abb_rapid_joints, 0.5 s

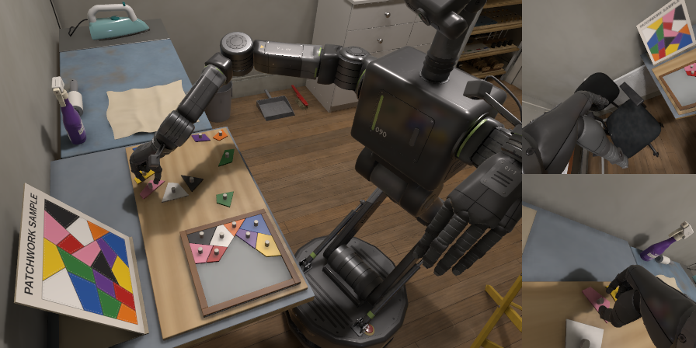R joints 95 49 -107 78 56 -71 90, 599 -409 50, 0 0 -100, 64 -77 0, 15, tips 15 26 124, 15 68 126, 6 43 74, -10 40 66, -21 39 60. L joints 121 63 -68 113 92 -105 50, 390 280 396, 0 0 -100, -100 0 0, 96, tips 15 12 123, 21 -106 124, 4 -106 125, -13 -107 122, -28 -104 102. Torso joints 282. Camera 810 354 819, -45 -55 -71, -80 60 5
T_ROB_R: MoveAbsJ [94.7,49.5,-107.0,78.2,56.2,-70.8,89.7], vmax, fine, tool0;
T_ROB_R: g_MoveTo 15.0;
T_ROB_R: Set_thumb [15.4,25.9,124.2];
T_ROB_R: Set_index [15.1,68.3,125.7];
T_ROB_R: Set_middle [6.4,43.4,74.0];
T_ROB_R: Set_ring [-9.8,40.2,65.9];
T_ROB_R: Set_little [-21.1,38.7,59.8];
T_ROB_L: MoveAbsJ [121.0,62.6,-67.7,113.0,91.7,-104.9,49.8], vmax, fine, tool0;
T_ROB_L: g_MoveTo 96.0;
T_ROB_L: Set_thumb [15.1,12.0,123.1];
T_ROB_L: Set_index [21.1,-105.7,124.2];
T_ROB_L: Set_middle [4.0,-106.2,125.3];
T_ROB_L: Set_ring [-12.5,-106.9,121.5];
T_ROB_L: Set_little [-28.1,-104.4,102.2];
Set_torso [282.2];

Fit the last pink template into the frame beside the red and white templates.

T_ROB_R: MoveAbsJ [92.9,48.9,-107.1,77.4,55.2,-69.5,90.7], vmax, fine, tool0;
T_ROB_R: g_MoveTo 3.4;
T_ROB_R: Set_thumb [14.8,32.5,124.2];
T_ROB_R: Set_index [16.1,57.3,125.8];
T_ROB_R: Set_middle [6.1,43.6,73.4];
T_ROB_R: Set_ring [-9.9,40.4,65.4];
T_ROB_R: Set_little [-20.9,38.7,59.9];
